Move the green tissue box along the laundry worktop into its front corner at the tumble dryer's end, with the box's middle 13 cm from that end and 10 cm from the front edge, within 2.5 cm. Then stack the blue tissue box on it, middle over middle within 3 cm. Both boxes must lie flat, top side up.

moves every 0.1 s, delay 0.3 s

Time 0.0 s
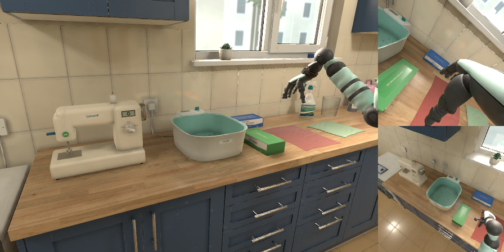C518 R633561546500600500459500591096t515488623i526605624m505606625r484606622l460602603e684561471

hold
Rt500499500i500502499
Rt500492497i501510495m500506497r500503499l500501500
Rt500483491i502518489m500511493r499511494l499506496
Rt500480488i503524482m500518487r498520487l497513490
Rt500483487i502518484m500518486r498520485l495520482
Rr499512490
Rm500509493r499506494
Rm500505496r500504495
Rl499504495
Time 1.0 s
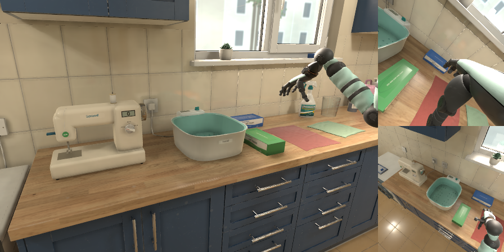C518 R633561546500600500459500591096t515467611i529628608m505625613r482625610l458614595e684561471

B500498503
B501491510
B501482519
B502474529
B503466538
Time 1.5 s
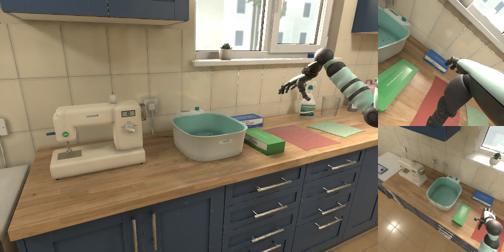C518 R633561546500600500458500591096t515463607i529632605m505633605r481633602l455625582e685561472

B504459547
B505452554
B506446560
B507441566
B508438570
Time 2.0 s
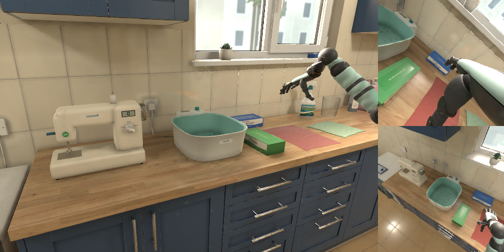C518 R638561547500600500446500584096t515463607i529632605m505633605r481633602l455625582e701561482

B509435574
B509433576
B509433576
B509433575
B509435574
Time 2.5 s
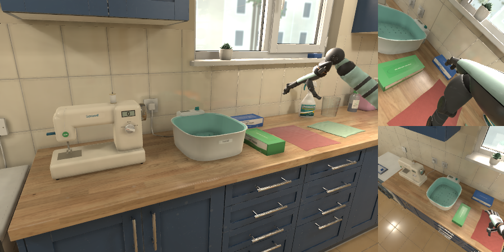C518 R645561550500600500427500569096t515463607i529632605m505633605r481633602l455625582e720561500

B508438571
B507441567
B506446561
B506452555
B505458548
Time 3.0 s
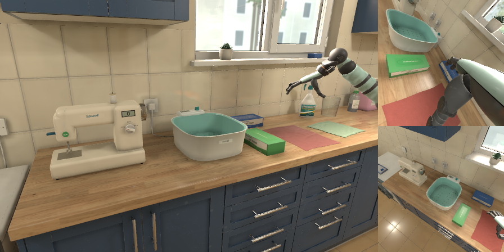C518 R652561556500600500411500545096t515463607i529632605m505633605r481633602l455625582e738561529

B503464540
B502472531
B502481522
B501490512
hold
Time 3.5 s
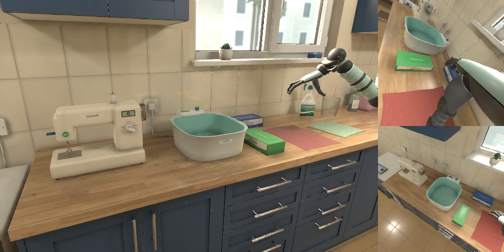C518 R656561562500600500403500525096t515463607i529632605m505633605r481633602l455625582e746561556

hold
hold
hold
R485506499501497500500i500498501m500498501r500499501l500499502
R469512497503493500500t500503502i499495504m500495504r500496504l501496505
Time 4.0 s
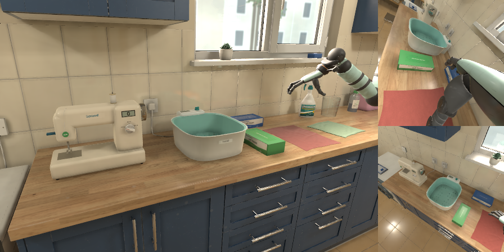C518 R656561562500600500402500522096t515463607i529632605m505633605r481633602l455625582e747561558

R459515496503491500500i500499501m500499500r501495505
R457518494503490500500t500509506i500495503m500497501
R456519493503489500500t500501501i500499502m500498503r500499501
R456519491502489500500t500504502i500498501m500499501r500500501
R456520489501488500500t500497498i500500501m500499502
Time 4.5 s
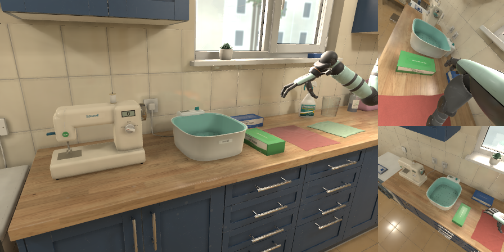C518 R645565561500600503401500513096t515465608i529629607m505630608r481629605l456622586e739560559

R457520487500488500500m500499501
R459521485500487500500
R460522483499487501500
R463525481498486501500
R466527480497486500500
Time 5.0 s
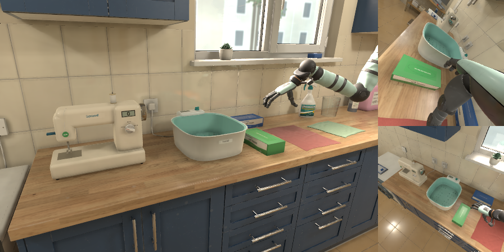C518 R618577555501600507401502488096t515466609i528627609m505628610r482628607l456621587e718554560

R471531480497488500500
R477534481497490501500
R487535488498493501500
R494529496500496501500
R499517499
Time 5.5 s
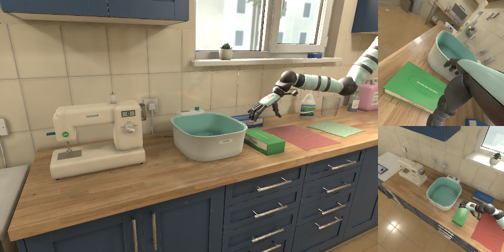C518 R601591545500600504406501466096t515466609i528627610m505628610r482628607l456621587e705547561

hold
hold
hold
R499508501t500502501i500498502m500499502r500497502
R498516501t500504504i499494504m500495504r501494505l501497503
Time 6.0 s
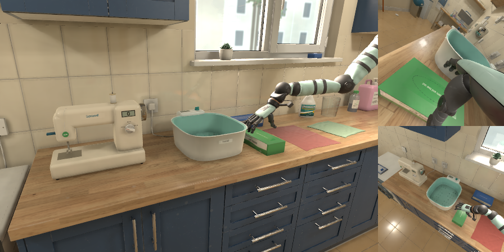C518 R597602542499600502409500459096t515466609i528627610m505628610r482628607l456621587e701544560

R499518500t500504505i499494505m500495504r501494505
R500516500t500504505i499495504m500494504r501494504l501498503
R500512500t500505504i499496504m500495504r501494504l500498502
R500508500t500505503i499494504m500495504r501494504l501497503
R500504500i499494504m500495503r501495503l501496504
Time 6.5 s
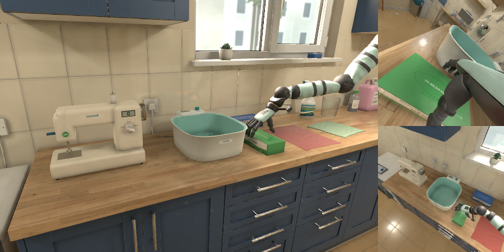C518 R597610542499600502409500459096t515471614i528621615m505622615r482621613l457619590e700544559

Ri499493504m500495504r501495503l501497503
Rt500502500i499494503m500495503r500496503l501496503
Ri500499500m500495503r500496503l501496504
Rt500502500m500494503r500495503l501496503
R500500500t500504502m500495503r501494503l501496504
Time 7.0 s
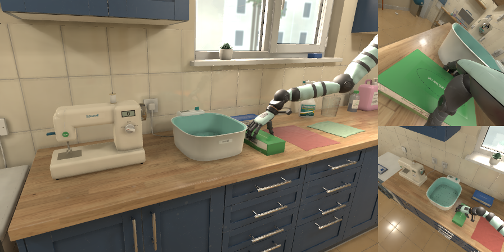C518 R596612542499600502409500459096t515476618i527612621m505614621r483613618l458613595e700544559

Rt500505503i500502500m500495503r501494502l501495503
Rt500504502i500502500m500495502r501495501l501496503
Rt500501500m500495500r500501500l501496503
Rt500503501i500496501m500499500r500499500l501496503
Rt500508502i500494502l501495503
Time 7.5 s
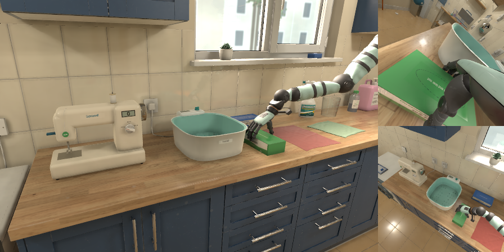C518 R596612542499600502409500459096t515481620i527614620m505607625r484606622l459606600e700543559

Rt500511504i500493503m500498501
Rt499511503i500495502m500495501r500497501
Ri500495502m500494501r500496501
hold
Rt498507502
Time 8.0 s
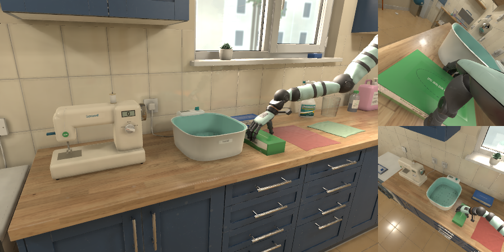C518 R596612542499600502409500459096t516485621i526610622m505607625r484606621l460602603e700544559

Rr500498501
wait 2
R501496500r500496501
R500490500
R499479501
R499469500
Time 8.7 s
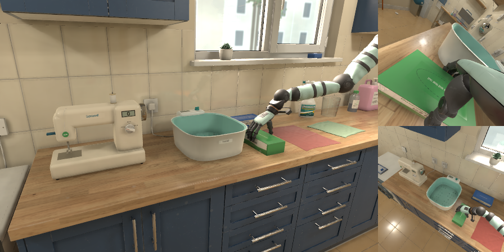C518 R596612542499600503409501459096t515485622i526610621m505607625r484607621l460601603e700544559

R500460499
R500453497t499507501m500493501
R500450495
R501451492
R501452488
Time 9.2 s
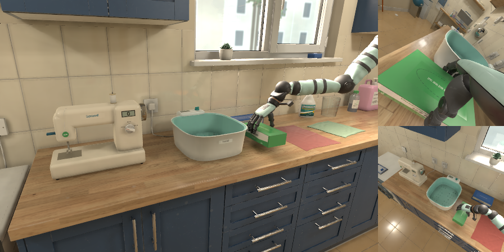C518 R597596541499600503409500459096t515485622i526610621m505607625r484607621l460601604e701544560

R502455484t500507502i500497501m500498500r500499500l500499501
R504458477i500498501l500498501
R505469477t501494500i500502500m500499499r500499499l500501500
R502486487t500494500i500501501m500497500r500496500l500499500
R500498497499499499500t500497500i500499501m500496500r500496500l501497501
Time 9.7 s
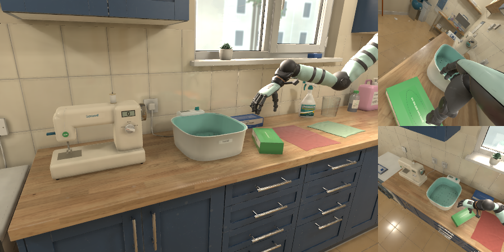C518 R598569535498600503409500459094t515494624i526605623m505601626r484604622l461600604e693538560

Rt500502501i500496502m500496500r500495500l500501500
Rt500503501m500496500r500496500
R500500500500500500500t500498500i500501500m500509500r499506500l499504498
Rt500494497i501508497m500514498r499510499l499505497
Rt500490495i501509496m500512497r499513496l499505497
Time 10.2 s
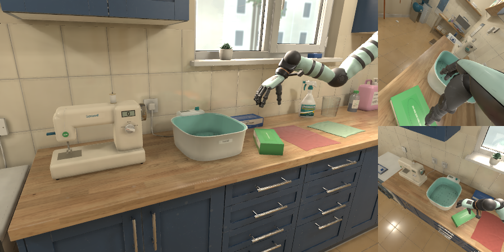C518 R599564530499600502409500459094t515491624i526604625m505596626r485598622l461599605e690536559

Rt500488494i501508495m500508495l499506496
Rt500488495i501505496m500507495r499510494l499507495
Rt500489495i501512492m500510494r499511493l498509493
Rt500490493i502513490m500511493r499512492l497511490
Rt500490491i501512490m500511491r499511491l497512488
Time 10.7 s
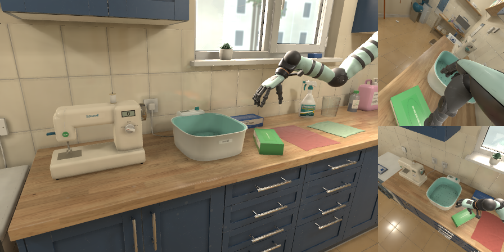C518 R599564530499600502409500459096t515482620i526609623m505610623r483611619l459606601e691536559

Rt500487491i501510491m500511491r499511491
Rt500489491i501507493r499508492l499506493
Ri501506495m500507495l499503495
Rt500497497r500502498
hold
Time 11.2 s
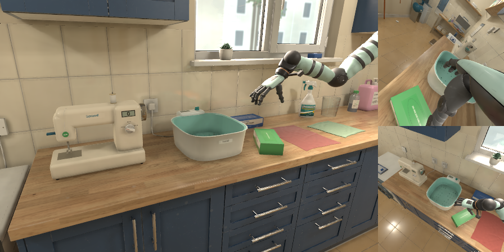C518 R599564530499600502409500459096t515469613i528627610m505627610r482628606l456622586e691536559

R496501497499503501500t500502501i499495504m500495504r500497503l501497503
R487503491496507503500i499494505r501495505
R483506489495510503500
R486511496497512503500t499501501r500497503
R491515502498512503500t499500500r500499500
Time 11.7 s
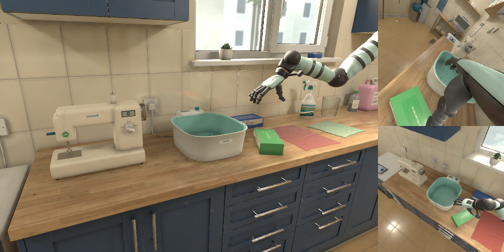C518 R598564530498600501408499461096t515463608i529631606m505632607r481632602l456622586e691536559

R498521507499513502500t500501500r500499500
R503525513501514501500t500504502i500498501m500499500
R510531516502514499500t500501500i500501499m500501500r500501500
R515535520503514498500i500501500m500500501r500500501
R520539521505513497500
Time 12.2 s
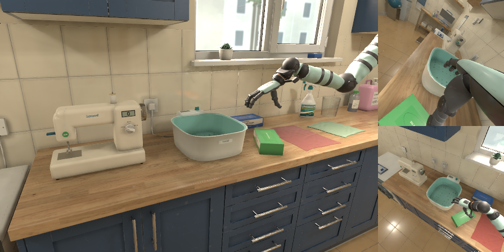C518 R591572529494600496401493484096t515465609i528626610m505628610r482627606l457618590e701544550

R523541519505511497500
R520539516504509497500
R515535511503505497500
R508526504502502499500
R504514501501501500500
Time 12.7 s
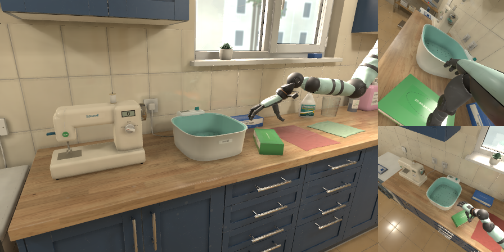C518 R601592540498600503400498507096t515467610i528627610m505628611r482627607l457618590e711550548

hold
hold
hold
R499508500t500503502i500496503m500497502r500497502l501497503
R499516499500501500500t500504505i499493505m500494504r501495504l501495505
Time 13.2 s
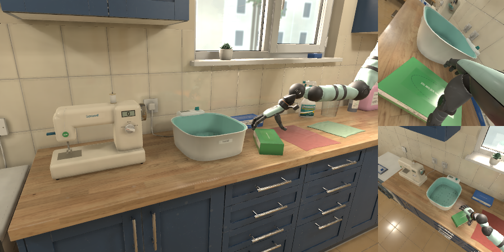C518 R605602542500600505401500511096t515467610i528627610m505628611r482627607l457618590e713551548

R500519499t500504506m500495504r501495504l501495505
R499518499t500505504i499495504m500495504r500495504l501495504
R500514500t500504502i499496504m500496504r501495504l501495504
R500509500t500503501i499495504m500495504r501495504l501495503
Ri499493504m500495504r501495503l501495503
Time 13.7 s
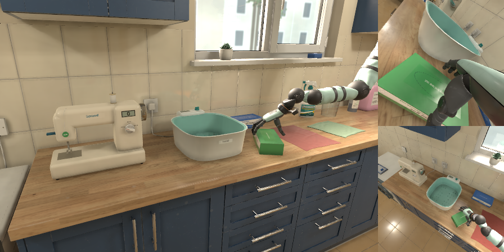C518 R604609541501600505401500512096t515473616i528620615m505622616r482621612l458612596e712550548

Ri499492504m500494503r501495503l501495503
Rt500501500i499494504m500494504r501495503l501496503
Rt500502500i500501500m500494503r500496503l501497503
Rt500503501i500501499m500495503r500496503l501497502
Rt500504501i500500499m500494502r500495503l501496502
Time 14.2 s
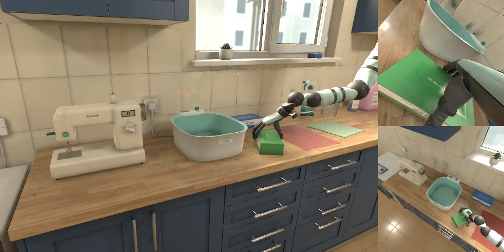C518 R604612541500600505401500512096t515477618i527612621m505613622r483613618l460604602e712550548

Rt500499499m500495501r501494502l501496502
Rm500495501r501494501l501496502
Rm500496500r500495501l501495502
Rm500494500r500495500l501495502
Ri500502498m500495500r500495500l501497501
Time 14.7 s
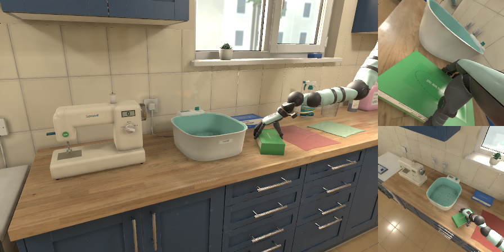C518 R604611541500600505401499512096t516478618i527611622m505604625r484604621l462595607e712550548

Rt499503501i499494502m500500501l499503499
Rt499508503i499492503m500499501r500499500
Rt499512504i499491503m500498500r500498501
Rm500496500
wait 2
R500497500500500499500
R500490500
R499478500
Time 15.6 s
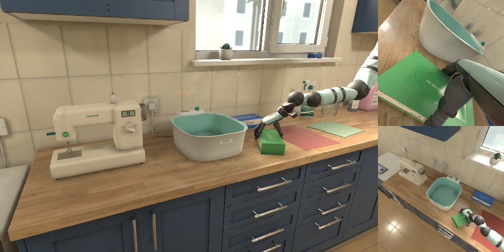C518 R604611541500600505401500512096t516481619i526608623m505601625r484601622l462596606e712550548

R499469499500499500500
R498462491500495500500
R497458482500491500500
R496457475500487500500
R497459473500485500500
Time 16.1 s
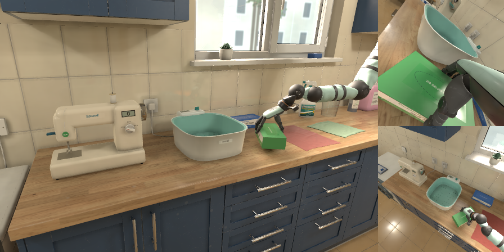C518 R605601541501600505401501510096t516481619i526608623m505601625r484602622l461596606e712550547

R498460471500484500500t499508502i500492503
R498463470500485500500
R498472477499489500500
R500481485499492499500
R500486489500494499500
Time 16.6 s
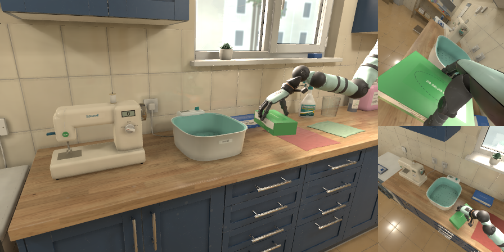C518 R603576525499600506402500481096t516481619i526608624m505602625r484602622l461596606e707547544

R500486488500494500500
R500486488499494500500t499507502i500493502m500495501
R499486488499494500500
R500487487499494500500
R500488487499494500500
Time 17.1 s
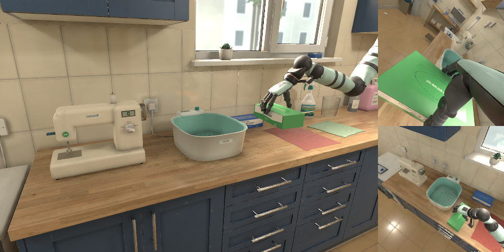C518 R603567517499600505405500468096t516481619i526608623m505602625r484602622l461596606e703545546

R500489488499495499500
R499490489499495499500
R499494495
hold
hold
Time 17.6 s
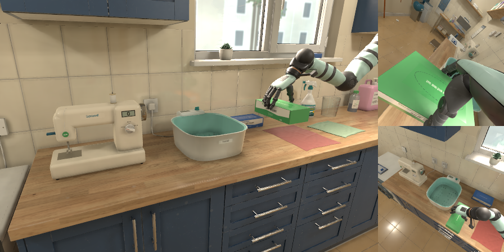C518 R603560511498600505409500458096t515481619i526608623m505601626r484602622l461596606e693538549

Rt500506501i500493502r500497501
hold
hold
Rt500507502i500494502m500497500r499499500 B501501500
B505503500
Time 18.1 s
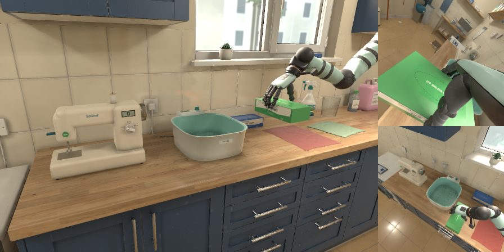C518 R603560511498600504410500457096t515481619i526608623m505601626r484601622l461596606e692537549

B509507500
Ri501495502r499498500 B514510500
B518513501
B522515501
B526518501
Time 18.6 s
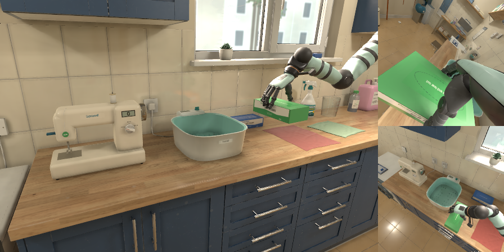C518 R599560509498600504410500457096t516480618i526607624m505601626r484601622l461596606e688537547

B530521501
Ri501495502m500495500r499497501 B534524501
B537526501
Rt499506502i501495502r499497501 B540529501
Ri501495502r499497501 B544531501
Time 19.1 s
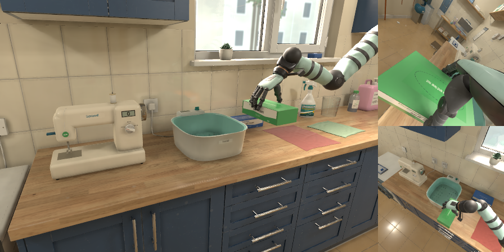C518 R584560502498600504410500457096t516481619i526608624m505601626r484602622l461596606e675537542

Ri501495502r499498501 B547533501
Ri501495502r499498500 B549534501
Ri501495502r499498500 B551536502
Ri501495502r499498500 B553538502
Ri501495502r499497501 B555539502
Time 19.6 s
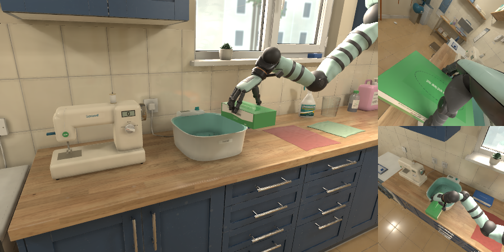C518 R557560490498600504410500457096t516481619i526608624m505601626r484602622l461596606e649537530

Ri501495502m500495501r499497501 B556540501
Ri501495502r499497501 B558541501
Ri501495502r499498500 B558541502
Ri501495502r499498500 B559541502
Ri501495502r499498500 B559541502
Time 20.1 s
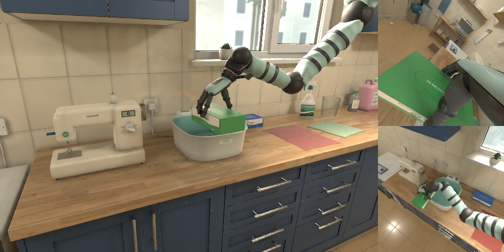C518 R523560474498600504410500456096t516481619i526608624m505601626r484602622l461596606e615537515

Ri501495502r499497501 B559542502
Ri501495502r499497501 B558542501
Ri501495502r499497501 B558541501
Ri501495502r499498500 B556540502
Ri501495502r499498500 B555539502
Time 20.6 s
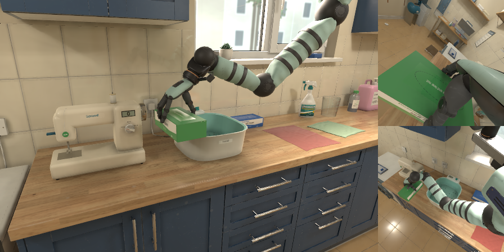C518 R483560455498600504410500455096t516481619i526608624m505601626r484602622l461596606e571537495

Ri501495502r499498500 B553537501
Ri501495502r499497501 B551536501
Ri501495502r499497501 B549535502
Ri501495502r499497501 B547533502
Ri501495502r499498500 B544530501
